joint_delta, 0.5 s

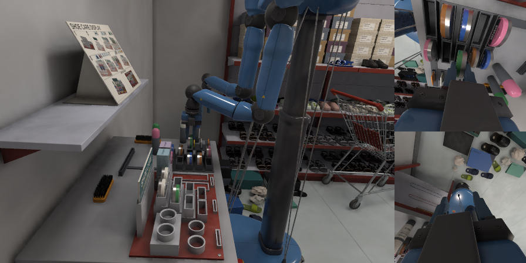R joints 52 -2 101 1 -99 0, 295 -484 926, 1 0 -100, -79 -62 -1, 59. L joints -27 -3 106 5 -100 118, 383 40 950, 2 -10 -100, 100 0 2, 21. Torso joints 836. Base. Camera 381 1239 1421, -2 -94 -35, -100 0 5

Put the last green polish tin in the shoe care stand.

R500501499500500500500 L663448663496434342491 B500500500
